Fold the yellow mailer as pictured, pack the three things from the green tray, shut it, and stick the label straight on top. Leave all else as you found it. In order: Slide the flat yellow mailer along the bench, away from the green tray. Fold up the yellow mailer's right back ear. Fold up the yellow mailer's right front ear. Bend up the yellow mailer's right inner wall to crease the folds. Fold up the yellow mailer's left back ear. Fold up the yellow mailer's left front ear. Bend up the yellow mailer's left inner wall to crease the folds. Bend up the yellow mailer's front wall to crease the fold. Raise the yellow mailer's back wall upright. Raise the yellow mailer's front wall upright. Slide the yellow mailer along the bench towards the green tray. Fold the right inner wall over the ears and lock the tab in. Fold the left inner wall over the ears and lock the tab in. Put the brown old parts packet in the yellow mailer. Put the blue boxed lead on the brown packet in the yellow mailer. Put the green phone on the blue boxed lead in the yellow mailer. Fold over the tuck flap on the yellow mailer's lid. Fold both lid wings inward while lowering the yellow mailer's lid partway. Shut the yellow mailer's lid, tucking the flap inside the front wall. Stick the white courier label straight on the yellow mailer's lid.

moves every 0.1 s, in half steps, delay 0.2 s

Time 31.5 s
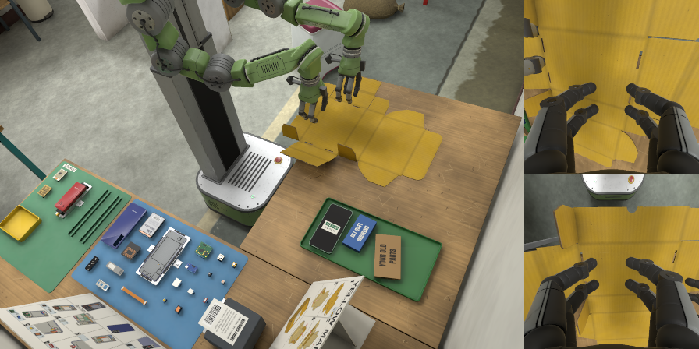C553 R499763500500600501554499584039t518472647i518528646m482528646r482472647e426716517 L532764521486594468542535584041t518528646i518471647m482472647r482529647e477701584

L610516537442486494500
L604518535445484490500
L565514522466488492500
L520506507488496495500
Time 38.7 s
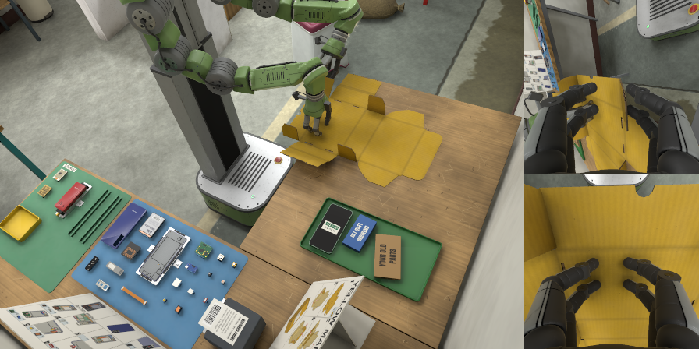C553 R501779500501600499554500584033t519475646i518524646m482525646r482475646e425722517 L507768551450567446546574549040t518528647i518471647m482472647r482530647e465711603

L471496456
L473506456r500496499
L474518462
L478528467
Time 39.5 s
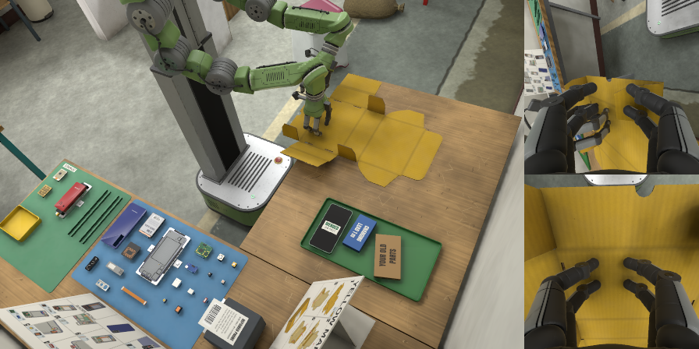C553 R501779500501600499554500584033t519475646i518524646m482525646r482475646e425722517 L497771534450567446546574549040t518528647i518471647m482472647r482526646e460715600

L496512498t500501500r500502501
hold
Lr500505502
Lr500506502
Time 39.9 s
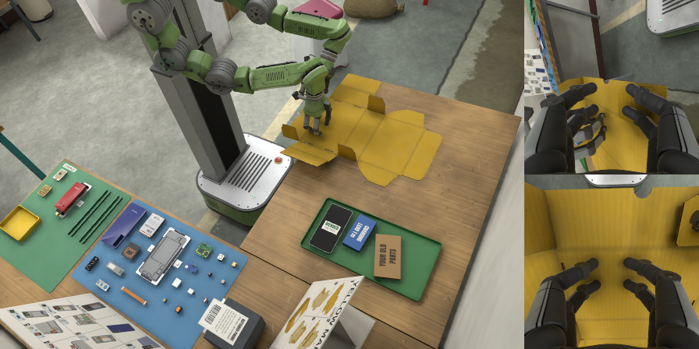C553 R501779500501600499554500584034t519474646i518525646m482525646r482475646e425722517 L496775533450567445546574549040t518527646i518471647m482472647r482524645e460716600

Lr500507502
Lr500508502
L498498500
L502470504r500509502
L509442515r500509502
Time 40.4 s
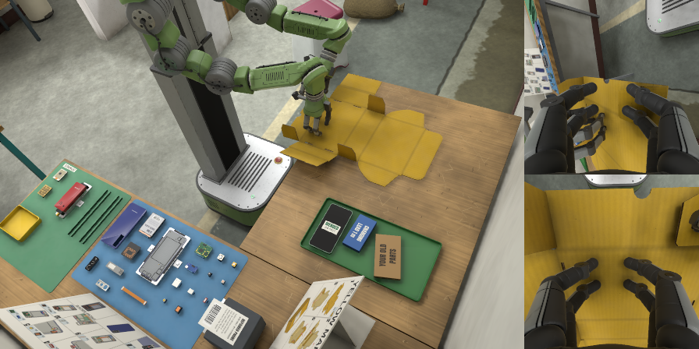C553 R501779500501600499554500584035t519474646i518525646m482525646r482475646e425722517 L496775533450567445546574549041t518528646i518471647m482472647r482524646e459716600

L524436540
L538452563500498502500r500501500
L552474571500484502500r500496499
L558494572500468500500r500495499
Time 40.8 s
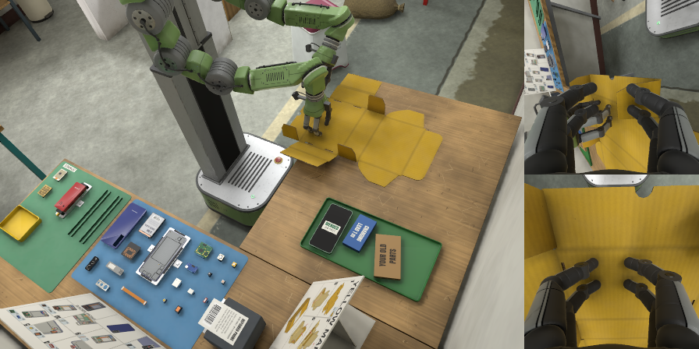C553 R501779500501600499554500584035t519474646i518525646m482526646r482475646e425722517 L500764539450567445546574549041t518528646i518471647m482472647r482533648e459712601

L554512562500456500500r500496499
L549528549500448500500
L543546541500448500500
L540560533500452500500
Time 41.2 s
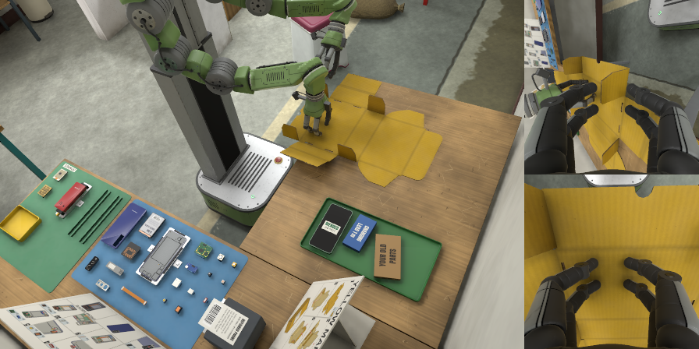C553 R501779500501600499554500584035t519474646i518525646m482525646r482475646e425722517 L513764553466567434531575559041t518528646i518471647m482472647r482529647e459711605

L529570516500470500500
L518570501502488498500
L525544486
L531510478
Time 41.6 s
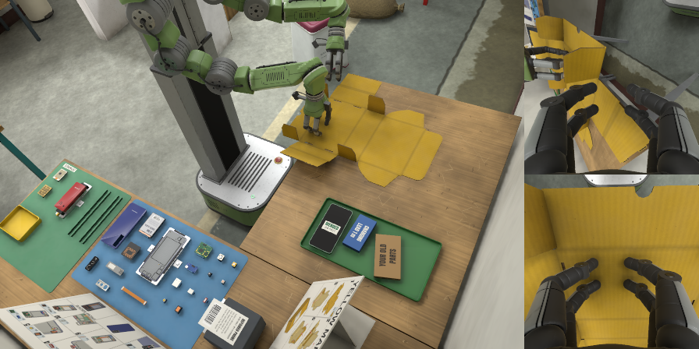C553 R501779500501600499554500584035t519474646i518525646m482525646r482475646e425722517 L521777558485566426513575565041t518528646i518471647m482472647r482528647e455717608

L523476479
L507454486500504500500
L495440488500510500500
L489438485500516500500r500499500
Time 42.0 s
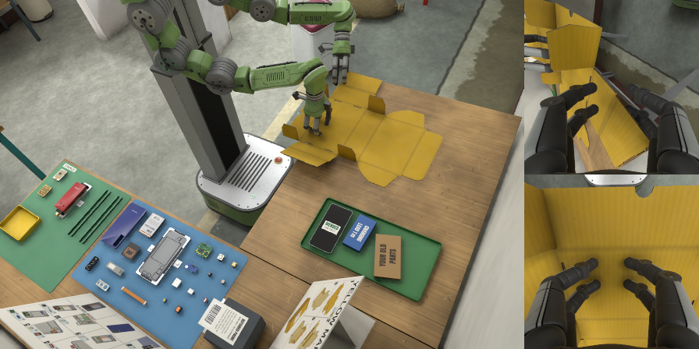C553 R501779500501600499554500584035t519474646i518525646m482525646r482475646e425722517 L526776554485566427514575565041t518528646i518471647m482472647r482529647e461717607

L483440479500522498500
L480444473500528500500
L474450466500530500500r500496499
L471456460500530500500r500495499
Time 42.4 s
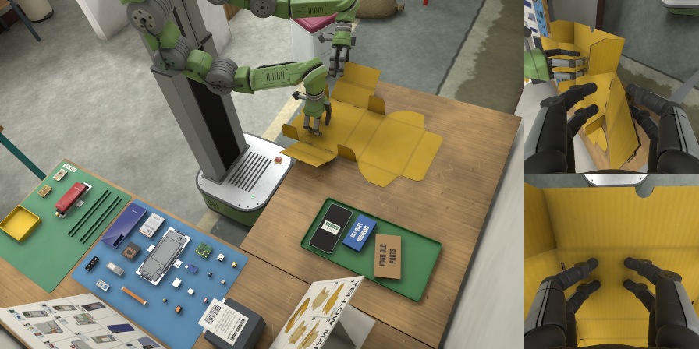C553 R501779500501600499554500584035t519474646i518525646m482525646r482475646e425722517 L523764551476567430522574563041t518528646i518471647m482472647r482531647e462714606

L469466456500526500500
L469474456498522500500r500495499
L478486471498512502500
L488496493
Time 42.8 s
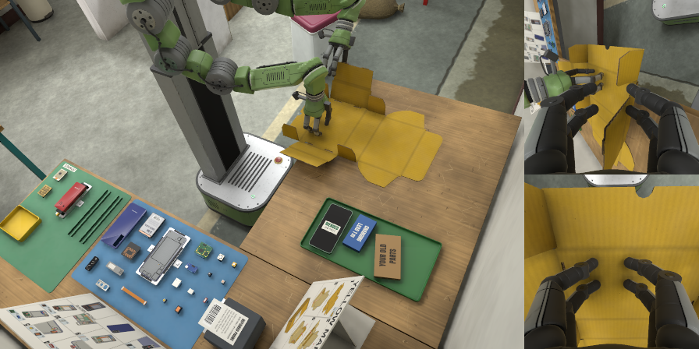C553 R501779500501600499554500584035t519474646i518525646m482525646r482475646e425722517 L517756542462567436535574557041t518528646i518471647m482472647r482529647e466709602

R494510502 L479500521500502500500r500496500
R494514502 L461504542500504500500e465510516
R494516502 L443516550500520500500e469512514
R494518502 L433530552500536500500r500501500
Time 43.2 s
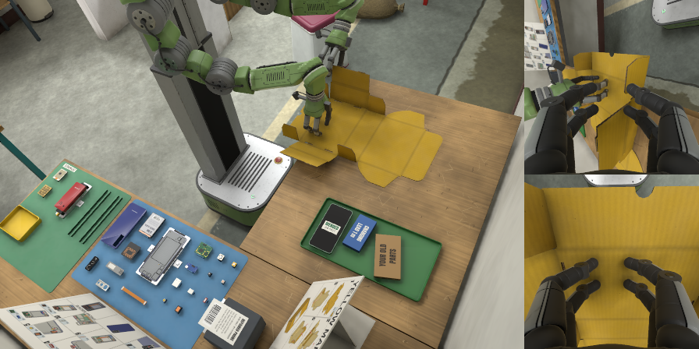C553 R501779500501600499554500584035t519474646i518525646m482525646r482475646e425722517 L513755543460567438537574556041t518528646i518471647m482472647r482526646e465708602

R494520502502500502500 L433546542500542500500r500502500
R494524502 L438560528500540502500r500503500
R494526502 L449570507502528502500
R494528502 L463574486502514500500
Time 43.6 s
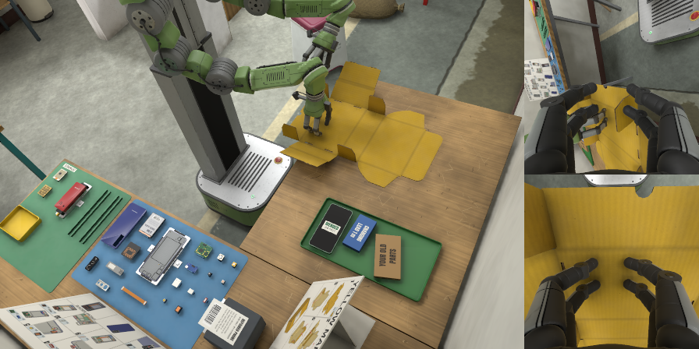C553 R501779500501600499554500584035t519474646i518525646m482525646r482474646e426722517 L498763554446567449550574544041t518528646i518471647m482472647r482526646e459710604

R494530500 L478572473500506500500
R494532500 L490562465500504500500
R494534500 L508536462
R494538500 L524508463
